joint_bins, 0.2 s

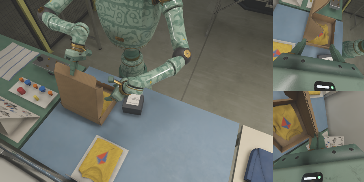R joints 69 26 -80 111 66 -111 26, 504 -76 337, 66 -1 -76, 76 -1 66, 2. L joints 48 37 -48 82 120 -88 -38, 493 138 273, -1 -70 -71, -100 1 0, 80. Torso joints 516. Base. Camera 900 502 1060, -49 -26 -83, -43 90 -3

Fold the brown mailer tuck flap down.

119 132 118 140 88 130 139 0 128 128 128 128 128 128 128 184 128 128 128 128
